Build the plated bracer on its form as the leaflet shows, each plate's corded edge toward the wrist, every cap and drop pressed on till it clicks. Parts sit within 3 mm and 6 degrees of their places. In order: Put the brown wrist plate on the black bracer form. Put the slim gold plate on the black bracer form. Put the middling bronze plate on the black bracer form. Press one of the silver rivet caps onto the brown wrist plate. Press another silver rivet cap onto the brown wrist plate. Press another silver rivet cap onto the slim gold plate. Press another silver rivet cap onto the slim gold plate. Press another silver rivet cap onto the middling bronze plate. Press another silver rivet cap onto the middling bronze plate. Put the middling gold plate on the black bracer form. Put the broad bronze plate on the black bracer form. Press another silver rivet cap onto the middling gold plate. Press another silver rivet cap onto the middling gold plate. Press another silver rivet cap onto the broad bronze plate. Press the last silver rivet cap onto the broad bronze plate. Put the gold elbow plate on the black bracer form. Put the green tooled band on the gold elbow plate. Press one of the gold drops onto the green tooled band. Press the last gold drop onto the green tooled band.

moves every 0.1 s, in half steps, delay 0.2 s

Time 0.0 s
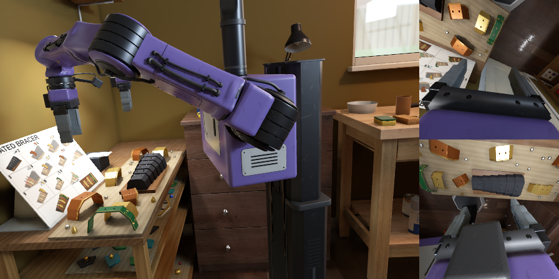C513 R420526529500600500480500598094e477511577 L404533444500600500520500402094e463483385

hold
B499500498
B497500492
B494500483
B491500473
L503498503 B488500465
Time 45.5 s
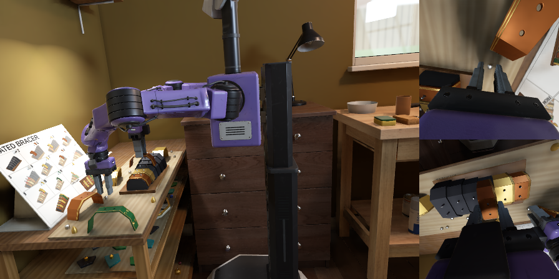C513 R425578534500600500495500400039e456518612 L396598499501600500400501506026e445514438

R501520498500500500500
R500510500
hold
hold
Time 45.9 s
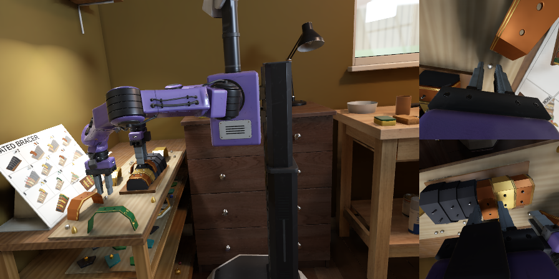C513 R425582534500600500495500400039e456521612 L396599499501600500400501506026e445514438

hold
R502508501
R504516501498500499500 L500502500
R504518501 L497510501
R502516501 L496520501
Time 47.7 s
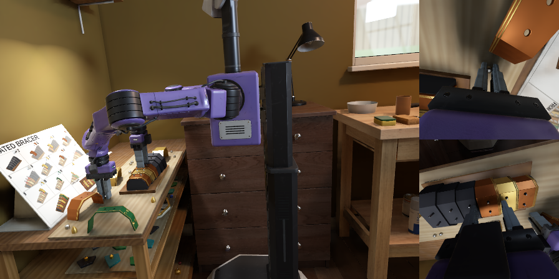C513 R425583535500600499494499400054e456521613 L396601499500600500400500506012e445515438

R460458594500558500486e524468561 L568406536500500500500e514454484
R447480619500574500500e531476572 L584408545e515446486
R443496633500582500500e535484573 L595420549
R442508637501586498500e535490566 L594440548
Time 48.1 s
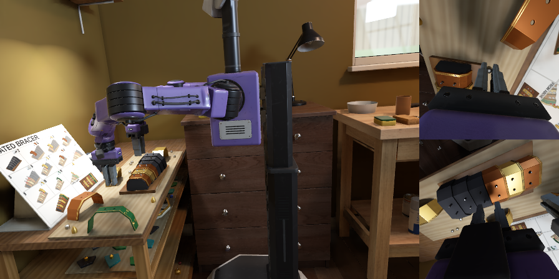C513 R419575547500600499467499405026e459515621 L405587505500600500400500506012e447508436

R442518637501586498500e535496560 L585462543
R442532635500586500500e533504553 L561484531
R440544634502584501500e531510546 L538504519
R443554633502582501500e522520535 L518514508
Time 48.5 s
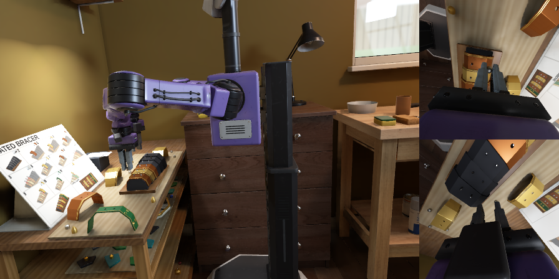C513 R410577568500600499428499431026e465514632 L419580512500600500400500506012e448504436

R443558633502582501500e516524527 L507518504
R444560629502580501500 L502516501
R447560626502578501500 L500512500
R456556607502566501500
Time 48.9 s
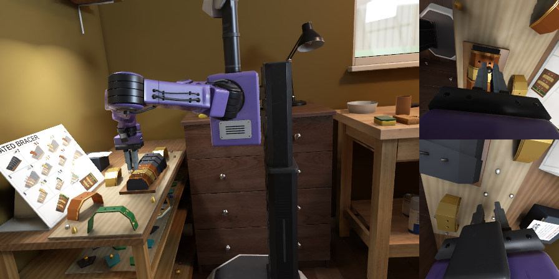C513 R400586589500600499405500470026e468518637 L421582513500600500400500506012e447505437

R465552585500554500500
R478546554500534500500
R486538529
R494528511
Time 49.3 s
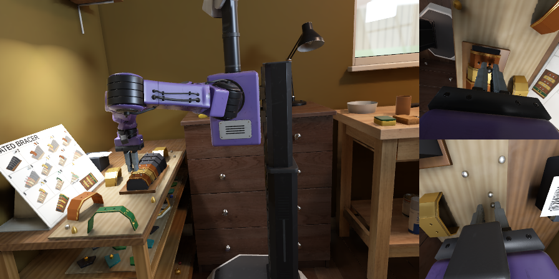C513 R393595604501600500400501502026e468521637 L421583513500600500400500506012e447505437

R497518503
R500508500
hold
hold
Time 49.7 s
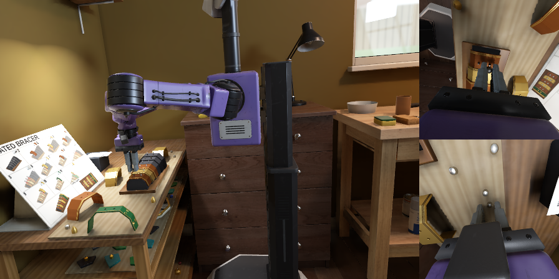C513 R393598605500600500400500505026e468522636 L421583513500600500400500506012e447505437

hold
R500510500e502514501 L499506497
R498520499e497516495 L499512497
R500528500e497516495 L497518497
R498524499e497512495 L498520499
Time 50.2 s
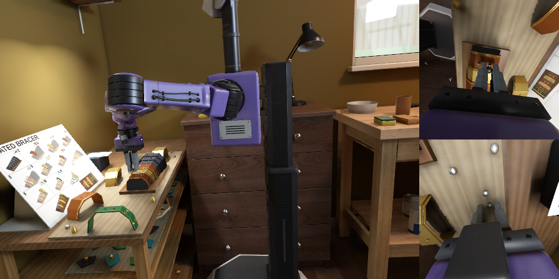C513 R393599605500600500400500505026e468524636 L421583513500600500400500506012e447506437

R500518500 L500524500
R501510498 L500524500
L500520500
hold
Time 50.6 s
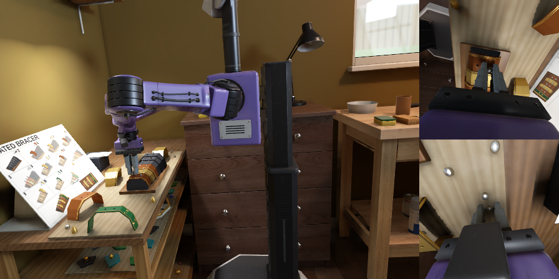C513 R393603605500600500400500505026e467525635 L421587513500600500400500506012e447507437

L501504498
L501498498
L501496498
L501496498500498500500
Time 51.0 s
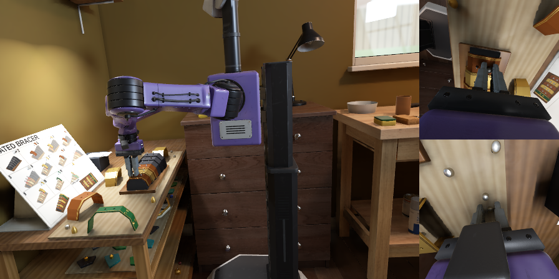C513 R393603605500600500400500505026e467525635 L421587513500600500400500506012e447507437

R500498500
hold
hold
hold
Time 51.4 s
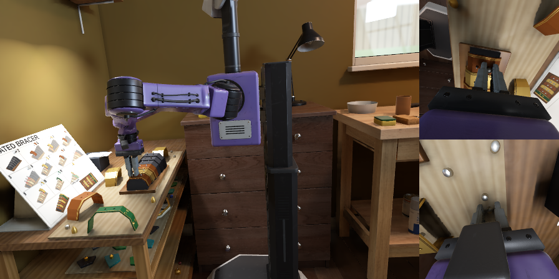C513 R393603605500600500400500505026e467525635 L421587513500600500400500505012e447507437

L500500500
hold
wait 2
R500500500500502500483 L501500498500500500510
L501500498500500500505
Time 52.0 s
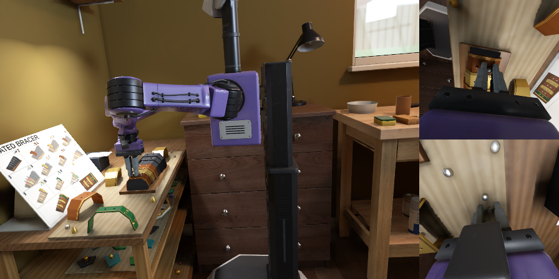C513 R393603605500600500400500505026e467525635 L421587513500600500400500505012e447507437

R500500500500500500495
hold
R500496500 L500496500
R500486500 L500488500
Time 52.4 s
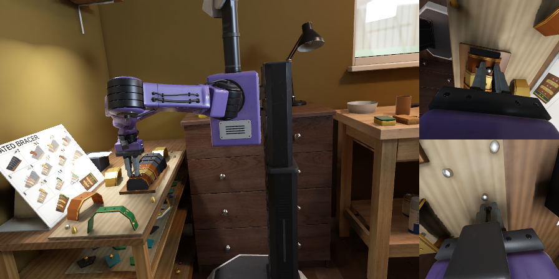C513 R392603605500600500400500505013e467525635 L421587513500600500400500505017e447507437

R504468493 L497474497
R510446476 L492458487
R518432451 L482452466500500500508
R529430419e499464497 L464460437
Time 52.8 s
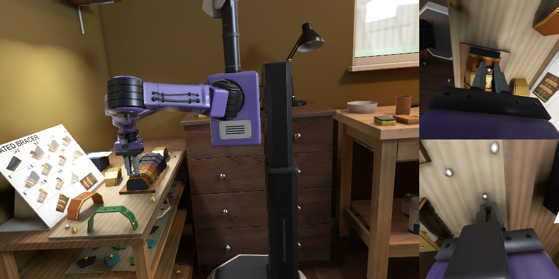C513 R393600605500600500400500505013e468523636 L420585512500600500400500505017e447506436

R539438391e493466489 L448478411
R544446374e484470478 L435496392
R548450364e479464468 L428506381
R548452362e477462461 L426512374
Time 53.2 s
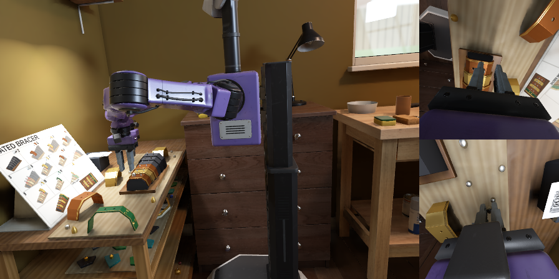C513 R397590592500600500400500505013e467517635 L415579503500600501400500505025e453504429

R551454361e472464451 L424514373
R551458361e470470444 L425516372
R549464360500500500500e470472437 L425516372
R550474358e468476426 L424520373
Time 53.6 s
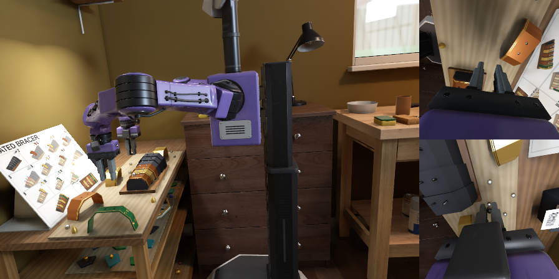C513 R405582570500600500400500505013e463512628 L403581483500600501400500505025e458507421

R552482357e468478418 L426526376
R553490355e469484410 L429540384
R553496355e473488404 L439552397
R551498355e477490398 L454560423
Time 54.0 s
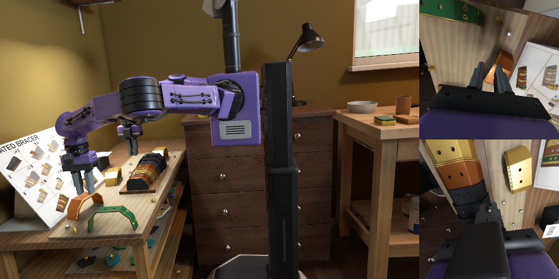C513 R414578548500600500400500505013e458508615 L392585463501600501400501505025e460509419

R551502359e482496395 L470562450
R548502370e487500399 L484552473
R541508391e493506413 L493540489
R527512425 L497526497
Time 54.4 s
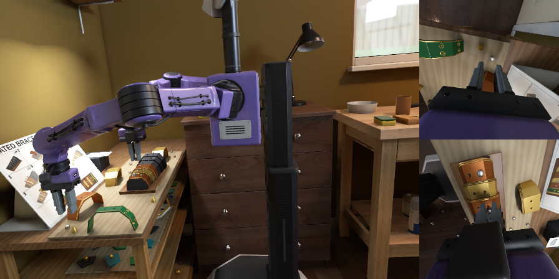C513 R422578525500600501400500505013e455507598 L385594450501600501400501505025e458513420

R517520455
R507522479
R503522492 L499502502
R501516498
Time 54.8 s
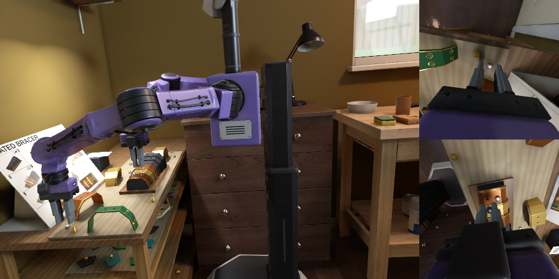C513 R427580513500600500400500505013e455508590 L384598449500600500400500505025e457514421

hold
hold
hold
hold
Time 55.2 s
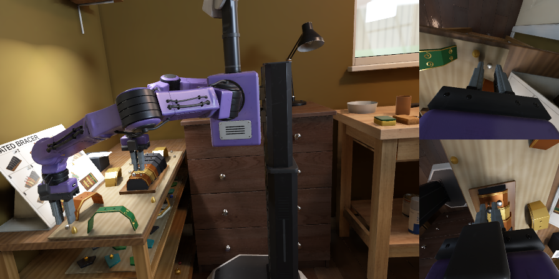C513 R427582512500600500400500505013e455509590 L384598449500600500400500505025e457514421

R502510501 L499512502
R504518501 L497522501
R504524499 L497528501
R503524499 L497524501
R502524501 L499518502
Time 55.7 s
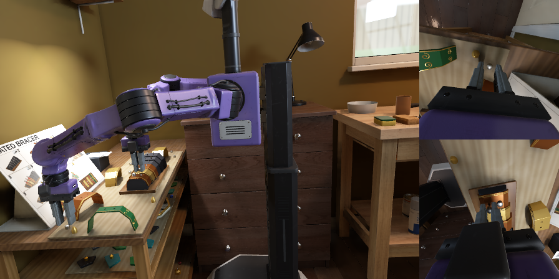C513 R427584513500600500400500505013e454510590 L384600450500600500400500505025e457516422

R502524501 L500510500
R500520500e499514502 L500504500
Re498516499
R501506503
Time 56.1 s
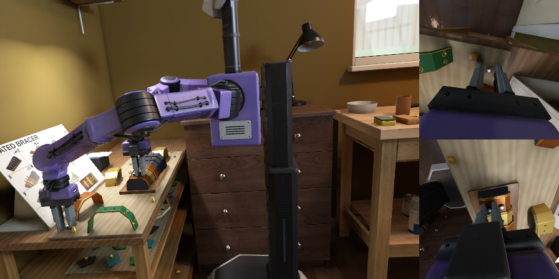C513 R427588512500600500400500505013e454511589 L384603450500600500400500505025e456516422

R501500503
R501498503
hold
hold
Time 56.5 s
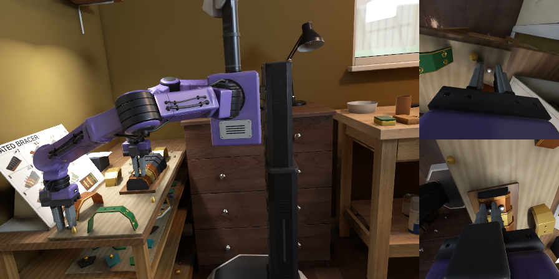C513 R427588512500600500400500505013e454512590 L383603450500600500400500505025e456516422

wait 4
L501498503
hold
hold
R502498501500500500510 L502500501500500500483
R502498501500500500504
L500500500
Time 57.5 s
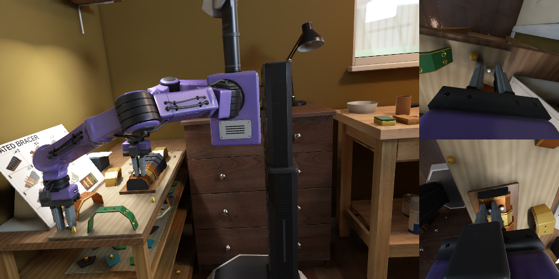C513 R427588512500600500400500505014e454512590 L383603450500600500400500505024e456516422

R497498501
R499492502 L500494500
R500480500 L500484500500500500490
R496462507500506500500 L504460506
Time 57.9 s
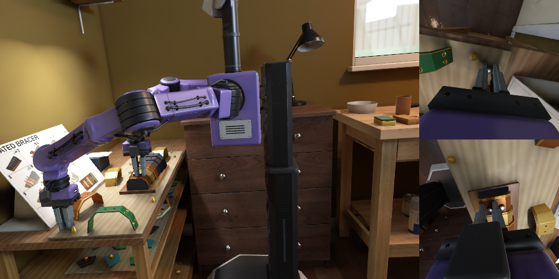C513 R428587513500600500400500505017e454512590 L383603450500600500400500505013e456516422

R489444521500514500500 L508430515
R471446547500530500509e505464535 L520410536
R455462578500550500500e506472553 L533402559
R439486602500566500500e508482566 L547414585
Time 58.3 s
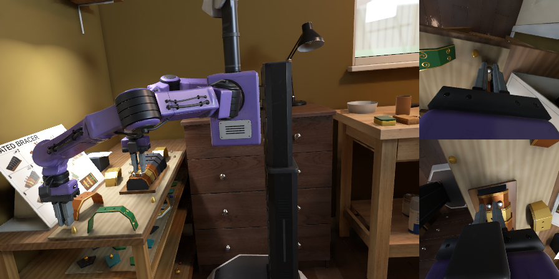C513 R426581514500600500400500509017e455507592 L384596451500600500400500505012e458513421

R428502619500578500500e509486568 L557436606
R424514626500582500500e509494566 L565458621
R421522630501584498500e511502563 L571474629
R421526630500584500500 L573480634
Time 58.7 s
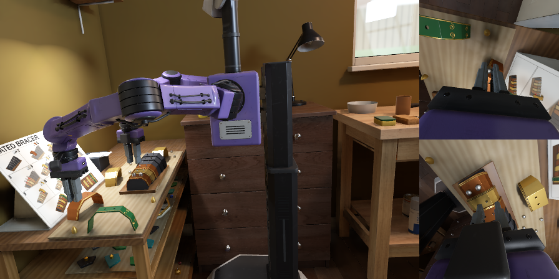C513 R417579530500600500410500543026e456505603 L391584464500600500400500505012e459508420

R421530630500584500500 L575484635
R423534630500584500500 L576486637
R423536630500584500500e504522533 L576486637
R423538628502584501500e504528527 L575488635
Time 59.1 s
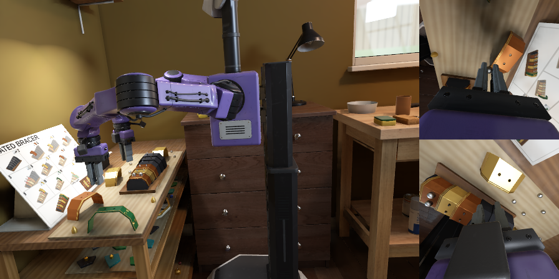C513 R404583550500600500439500579026e457505611 L402580485500600500400500505012e455505425

R425542624502582501500 L575488635
R433544612502574501500 L573490630
R444546593500560500500 L568492620
R461542565499542502500 L554498596
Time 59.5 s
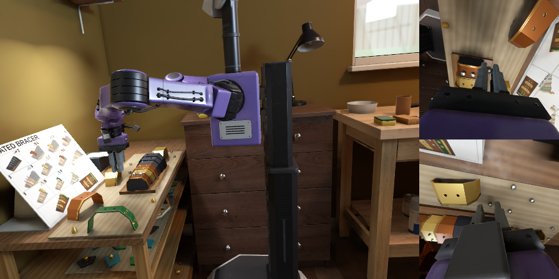C513 R391589570501600500481500598026e457510614 L413578507500600500400500505012e448503436

R477540537501524503500 L537508565
R490530516501512503500 L521516537
R496522505 L509522516
R497512501 L503520505
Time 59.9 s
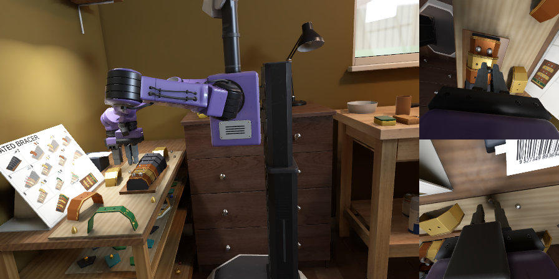C513 R385596580500600500504500600026e457515613 L421578522500600500400500505012e444503445

L501516503
hold
L500504500
hold
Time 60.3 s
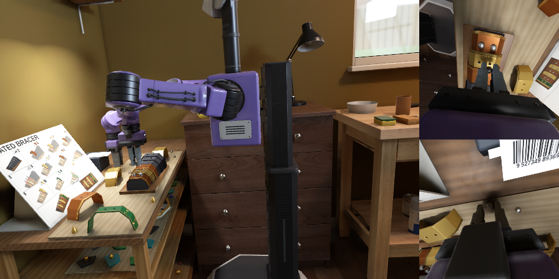C513 R384598581500600500506500600026e457516613 L422581524500600500400500505012e443504445

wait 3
L500500500
hold
hold
R500510500 L499508497
R500520500 L497516497500502500500
R500526500 L494520498
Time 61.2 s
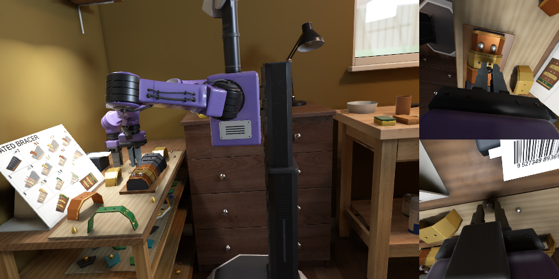C513 R384599580500600500505500600026e456516613 L422582523500600500400500505012e443504445

R500524500 L496522499
R499516502 L498524499
R500510500 L502524501
L502520501
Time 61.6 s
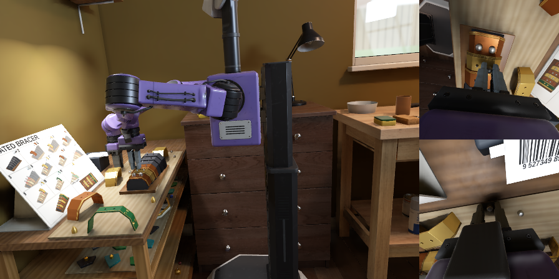C513 R384602580500600500505500600026e456518612 L421585523500600500400500506012e443506446

R500504500
L499504497
L499496497
hold
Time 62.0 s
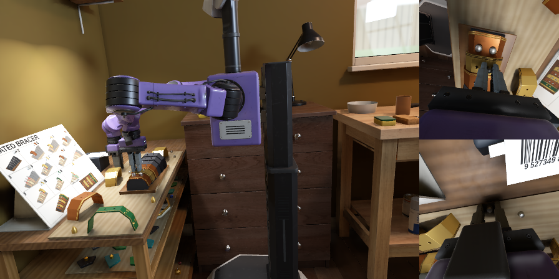C513 R384603580500600500505500600026e456518612 L421587523500600501400500506012e443507446

hold
hold
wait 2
L500500500500500500500
hold
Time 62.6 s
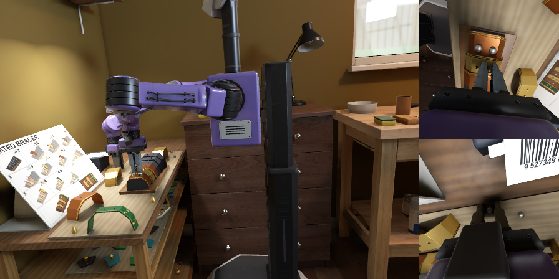C513 R384603580500600500505500600026e456518612 L421587523501600500400501506012e443507446

hold
hold
R500500500500500500483 L501500498500500500510
L501500498500500500505
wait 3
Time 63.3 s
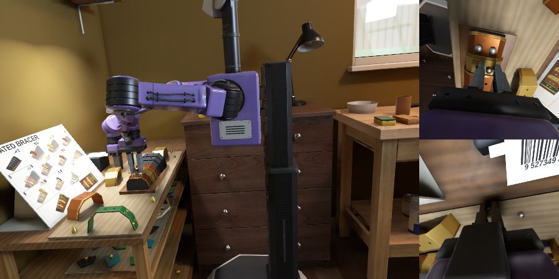C513 R384603580500600500505500600013e456518612 L421587523501600500400501506017e443507446

hold
R500500500500500500490
hold
hold
R503494499 L500492500
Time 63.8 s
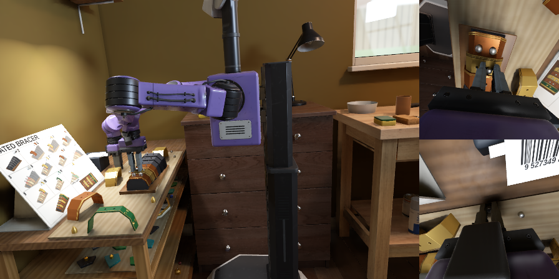C513 R384603580500600500505500600013e456518612 L421587523501600501400501506017e443507446

R503486497500498500500 L498480499
R511466485500488500500 L496462492499506502500
R523448468500474500500 L492446480499514502508
R543434441500454500500 L482448458500532500500
R561430417501436498500e512448515 L471458435500552500500
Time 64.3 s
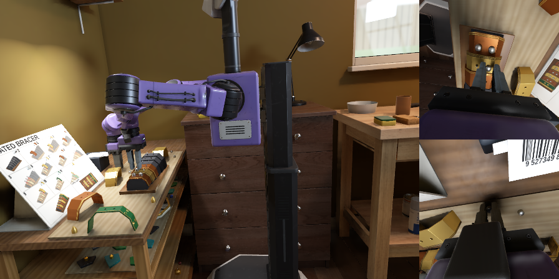C513 R385599579500600500500500600013e457515613 L421582522500600500400500509017e444504445

R573432400501424498500e510452508 L461476415500568500500
R579436389501416498500e507458498 L455488403500580500500
R582442386501412498500e503468491 L450494397498584499500
R585446385501410498500 L449496394498588499500
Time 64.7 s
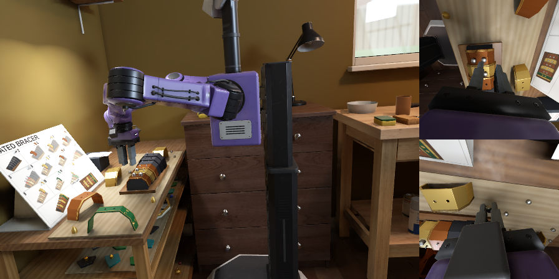C513 R396588565499600500463500593013e458507615 L415577511500600501408500540025e449501436

R586452383499410497500 L450498392499588502500
R586458383499410497500 L450498392499588502500
R586468383500410500500e491492459 L454500398500584500500
R586478383500410500500e489500452 L457498408498578499500
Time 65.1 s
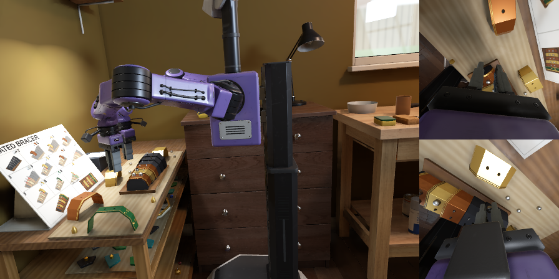C513 R409580547500600500424500564013e458502611 L408576494500600500437500578025e455501427

R580488392500416500500e487508449 L467500428498560499500
R572494404500424500500e489512452 L476500452499542502500
R554502427498442499500 L487500475
R537512451498462499500 L494500487
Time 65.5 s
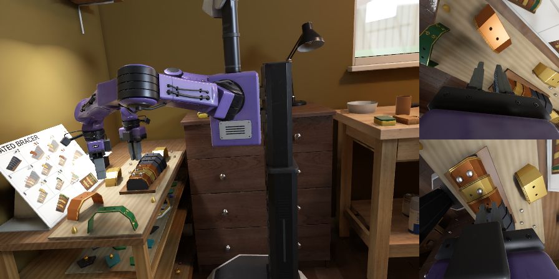C513 R423577529500600501403500522013e456503603 L402576481501600500469500595025e459501422

R519518475
R508522488500492500500
R503518497
R500514500
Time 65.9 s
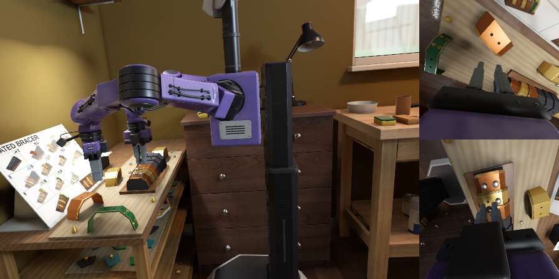C513 R427580523500600500400500506013e455505600 L401576479500600500473500596025e459501422

hold
hold
hold
hold
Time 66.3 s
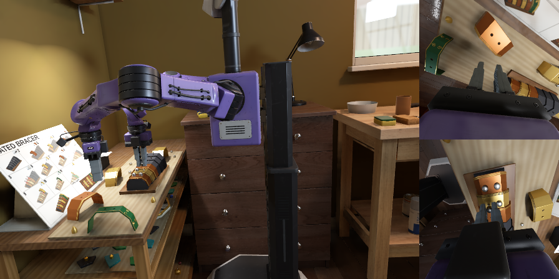C513 R427582523500600500400500506013e455506599 L401576479500600500473500596025e459501422

R504508501
R506516502
R506522502
R502522501
R500524500
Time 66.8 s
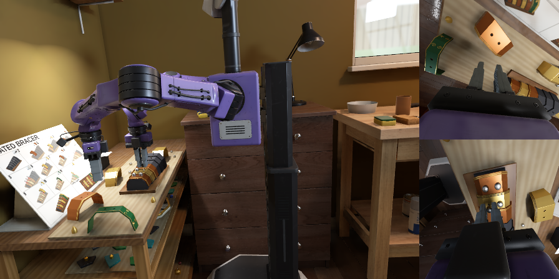C513 R428583523500600500400500506013e455506599 L401576479500600500473500596025e459501422

R500524500
R500522500e497520501
Re499514504
R500506500
